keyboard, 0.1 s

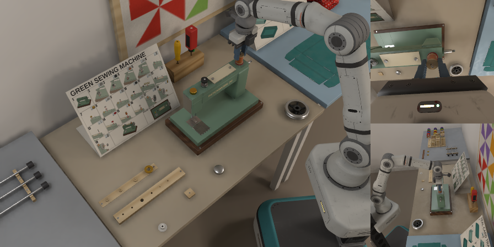R 220 1020 1124, 0 100 -1, 75 0 66, 28. Base. Camera 2079, 0 79 61, 100 0 0

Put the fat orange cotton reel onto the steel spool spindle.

> d1 z15
